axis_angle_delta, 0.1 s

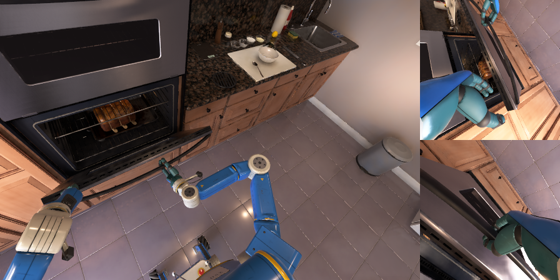R 623 -76 986, 93 13 33, 33 5 -94, 0, tips 16 46 121, 23 54 123, 4 49 121. L 569 292 1131, 45 56 -69, -59 77 25, 56, tips 15 -11 124, 21 -82 125, 4 -83 125. Base. Camera 228 88 1779, 39 -43 -81, -56 -81 16

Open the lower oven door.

right position: -4.1 -0.1 -4.0; rotation: -0.17 -0.91 -0.39 1.3; thumb: 0.4 2.3 -1.2; index: -0.4 -1.9 -0.9; middle: 0.0 -0.5 -0.3
left position: 0.1 1.6 0.6; rotation: 0.70 -0.13 -0.71 11.3; gripper: 5.7; thumb: 0.0 0.1 0.0; index: 0.0 -0.1 0.0; middle: 0.0 0.0 0.0
base: 0.0 0.0 0.0
